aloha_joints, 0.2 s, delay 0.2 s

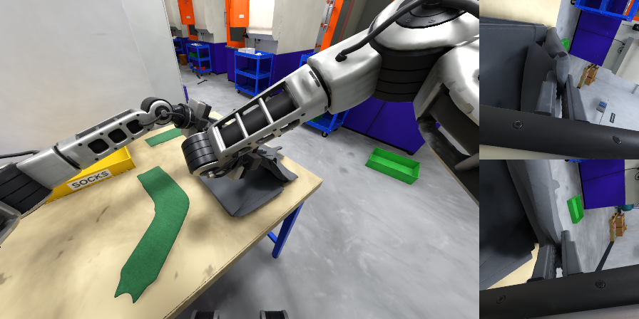R joints 113 -4 -120 101 -109 103 56, 468 -58 148, 64 -57 -52, 33 -40 85, 8. L joints 67 37 -64 85 -100 41 79, 621 70 149, 55 -65 -51, 33 -39 86, 9. Torso joints 348. Base. Head 0 41. Camera 124 0 429, 75 0 -66, 0 -100 0
[1.178, 0.640, -1.121, 1.486, -1.745, 0.719, 1.384, 0.08, 1.964, -0.068, -2.090, 1.756, -1.900, 1.797, 0.985, 0.07, 0.348, 0.000, 0.000, 0.000, 0.000, 0.722]

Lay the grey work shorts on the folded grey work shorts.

[1.146, 0.710, -1.129, 1.549, -1.737, 0.742, 1.378, 0.05, 1.917, -0.118, -2.064, 1.742, -1.877, 1.801, 1.037, 0.05, 0.348, 0.000, 0.000, 0.000, -0.001, 0.722]
